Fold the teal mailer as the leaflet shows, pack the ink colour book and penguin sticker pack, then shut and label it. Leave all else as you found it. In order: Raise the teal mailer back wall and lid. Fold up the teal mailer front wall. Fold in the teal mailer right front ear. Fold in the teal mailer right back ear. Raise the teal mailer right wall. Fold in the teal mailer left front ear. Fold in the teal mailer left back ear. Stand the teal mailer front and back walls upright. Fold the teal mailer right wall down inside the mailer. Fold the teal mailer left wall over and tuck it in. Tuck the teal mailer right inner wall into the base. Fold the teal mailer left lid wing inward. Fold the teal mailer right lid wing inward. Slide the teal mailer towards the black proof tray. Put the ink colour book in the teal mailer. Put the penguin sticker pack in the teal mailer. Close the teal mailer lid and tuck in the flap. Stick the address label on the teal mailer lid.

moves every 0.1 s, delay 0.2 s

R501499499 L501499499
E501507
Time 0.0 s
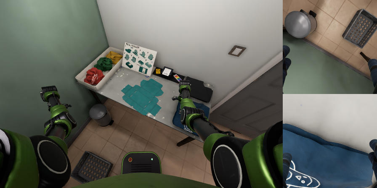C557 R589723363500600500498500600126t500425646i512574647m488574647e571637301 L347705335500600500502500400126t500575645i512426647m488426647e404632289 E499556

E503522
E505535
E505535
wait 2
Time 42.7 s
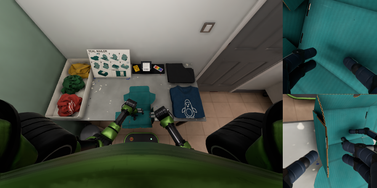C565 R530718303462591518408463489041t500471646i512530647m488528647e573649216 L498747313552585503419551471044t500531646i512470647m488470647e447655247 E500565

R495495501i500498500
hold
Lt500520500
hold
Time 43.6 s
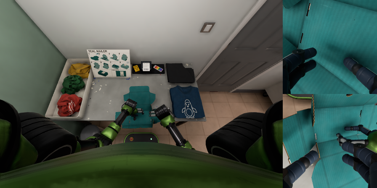C565 R529712303462591518408463489040t500471646i512528647m488528647e574649215 L498747313553585503419551471045t500532645i512470647m488470647e447655247 E500565

R470535504499499505500 L485481482497494499500t500502501
R469538503499499506500 L474483467494490499500t500487500
R465543504499500507500 L466480455492486499500t500483500
R461551502499500509500 L459476445490482499500t500486499
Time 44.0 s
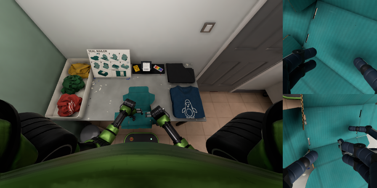C565 R520723304457589516410458489040t500471646i512528647m488528647e574650220 L495741309552585503420550466061t500548646i512470647m488470647e445655242 E500565

R459553501499501509500 L456474440489480499500
R468547500499501508500 L458479443490480499500
R479535500500501505500 L464487449491482499500
R493525499 L473501461494485498500
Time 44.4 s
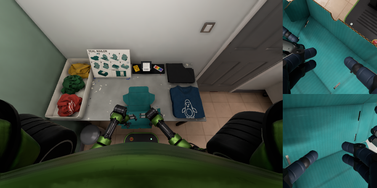C565 R507740306448584516414449490040t500471646i512528647m488528647e570653230 L482733292552585505430546445046t500533646i512470647m488470647e440652223 E500565

R501518499 L480513472496488498500
R505514499500500499500 L484524484499489499500
R505512500 L486530493501491500500
R503507499t500493502 L487530505503493502500
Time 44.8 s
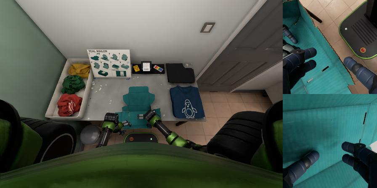C565 R503748306446582516416447490036t500475644i512528647m488528647e567654235 L472734279553584508442543431045t500532646i512470647m488470647e442647208 E500565

R501502499t500489503 L488527514504495503500
R500500499t500486504 L492517518504497503500
Rt500485504 L497508515503499502500
Rt500484503 L500501509
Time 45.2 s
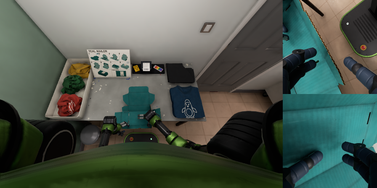C565 R504749306447583516415448490032t500479643i512528647m488528647e566654235 L468744281551585515448545427045t500532646i512470647m488470647e447647209 E500565

Rt500483503
Rt500482503
Rt500482503
Rt500481503
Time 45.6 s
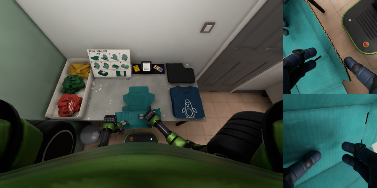C565 R504749306446583516416447490035t500477644i512528647m488528647e567654235 L468744284550585517447545428045t500532646i512470647m488470647e447648211 E500565

Rt500480503
Rt500479503
Rt500478503
Rt500478502 L501500502
Rt500477502 L501500502500500501500
Rt500476502
Rt500476502
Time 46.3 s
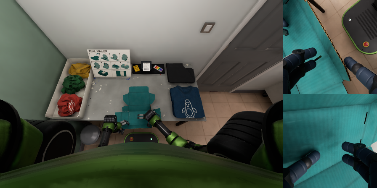C565 R504748306446583516416447490036t500475645i512528647m488528647e567654236 L468744284550585517447545428045t500532646i512470647m488470647e447648212 E500565

Rt500476502
Rt500475502
L497495506
Rt500474502 L492485516500501500500
Rt500474501 L494478525
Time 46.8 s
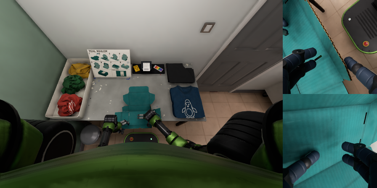C565 R504748306446583516416447490037t500474645i512528647m488528647e567654236 L468744284549585517447545428045t500532646i512470647m488470647e446648212 E500565

Rt500473501 L505477529
Rt500473501 L518481527t500499500
L527486524
Rt500474501 L532492517
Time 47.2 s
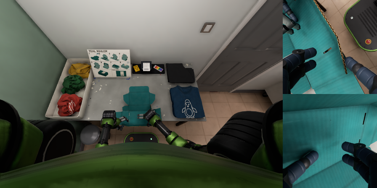C565 R504748307446583516416447490039t500472645i512528647m488528647e567654236 L466739291549585517446545429046t500533646i512470647m488470647e448650215 E500565

L535499512t500497499
L536505504
L534509498t500497499
L530512490t500497500
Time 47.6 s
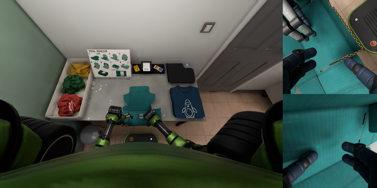C565 R504748307446583516416447490040t500471645i512528647m488528647e567654236 L477736297549586517446545429046t500533646i512470647m488470647e443651221 E500565

L525513484
Rt500474502 L517510483t500499500
L507504486
L496490493t500501500
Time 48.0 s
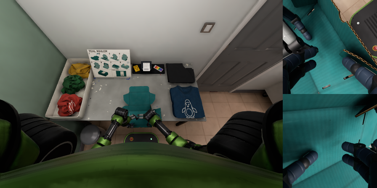C565 R504748307446583516416447490040t500471645i512528647m488528647e567654235 L487739294549586517446545429042t500529645i512470647m488470647e439652224 E500565

L485471500t500502501
L478461503t500503501
L477461502
L481473504501501499500
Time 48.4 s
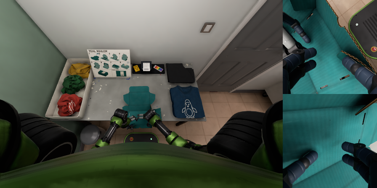C565 R504748307446583516416447490040t500471645i512528647m488528647e567654236 L485735292550585517446545429043t500530645i512470647m488470647e437651221 E500565

L486486509502503498500
L487498520506508496500
L485505533510515494500
L477510545516521492500
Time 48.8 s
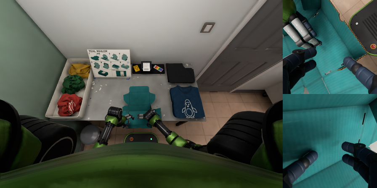C565 R504748307446583516416447490040t500471645i512528647m488528647e567654236 L479726293551584517446547430045t500532646i512470647m488470647e440649215 E500565

L468513554520527490500
L460517559523530489500
L457519561524531489500
L459521560524529489500
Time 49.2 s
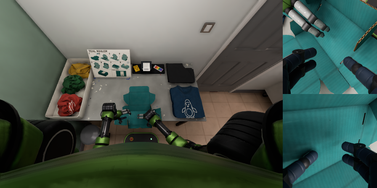C565 R504748307446583516416447490040t500471645i512528647m488528647e567654236 L472728306562576517438562451045t500532646i512470647m488470647e448652222 E500565

L464520556523527489500
L474518547520523490500
L486518534515519491500
R504508498500499500500 L497518519510514492500
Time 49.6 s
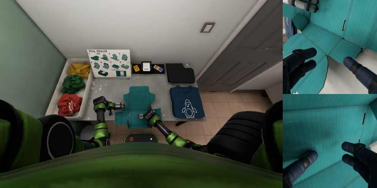C565 R504748306446583516416447490040t500471645i512528647m488528647e567654235 L458736328580560511440580497045t500532646i512470647m488470647e449655244 E500565

Rt500473501 L506519507506510493500
L512516498503506495500
L518512492
L519506491
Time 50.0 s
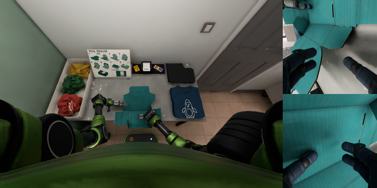C565 R504748306446583516416447489040t500471645i512528647m488528647e567654235 L456742334586550503450585517045t500532646i512470647m488470647e443654259 E500565

L517501492499499501500
L511498496
L506498498498499501500
hold
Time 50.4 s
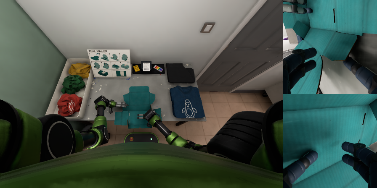C565 R504748306446583516416447489040t500471645i512528647m488528647e567654235 L462744332587549503451585517045t500532646i512470647m488470647e444654259 E500565

hold
hold
hold
L507487492494501502500
L513475484488502503500
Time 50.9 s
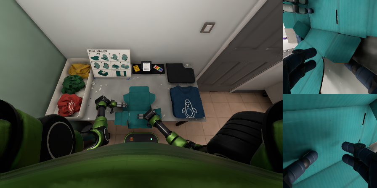C565 R504748306446583516416447489040t500471645i512528647m488528647e567654235 L463743331587550502450585516045t500532646i512470647m488470647e445655258 E500565

L518469479485501504500
L520473480487500504500
L524481483492500503500t500498499
L529489487497501501500
